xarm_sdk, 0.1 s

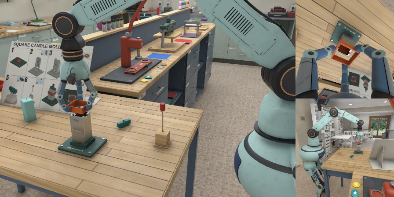R 570 154 156, -1 -1 -100, 100 1 -1, 57, tips 0 -35 146, 33 19 146, -31 18 147. Base. Camera 75 789 507, 35 -85 -39, -93 -38 0
arm.set_servo_cartesian([570.3, 154.0, 155.8, -179.5, 0.7, 90.4])
arm.set_gripper_position(339)
arm.move_thumb(0.0, -34.9, 146.1)
arm.move_index(32.7, 19.3, 146.3)
arm.move_middle(-31.2, 18.3, 146.5)
base.move(0.0, 0.0, 0.0)

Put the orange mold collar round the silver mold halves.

arm.set_servo_cartesian([571.5, 156.4, 152.1, -179.7, 0.5, 90.6])
arm.set_gripper_position(252)
arm.move_thumb(0.0, -27.7, 144.2)
arm.move_index(20.0, 13.9, 143.3)
arm.move_middle(-19.3, 12.8, 143.5)
base.move(-0.2, -0.3, 0.0)
